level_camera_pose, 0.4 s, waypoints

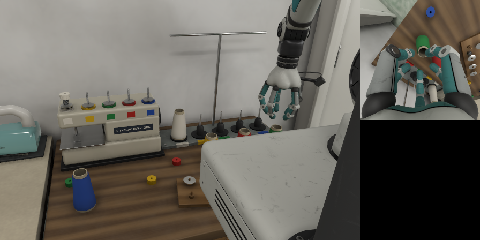R 321 373 843, 0 100 1, -99 0 -17, 48, tips 0 -32 147, 31 -10 146, 19 26 147, -19 26 147, -30 -10 146. Base. Camera 524, 1 44 90, 100 -2 0
R580593461500600501401500483048t500500500i500500500m500500500r500500500l500500500 B500500500

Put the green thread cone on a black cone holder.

R580594458500600500401500483048
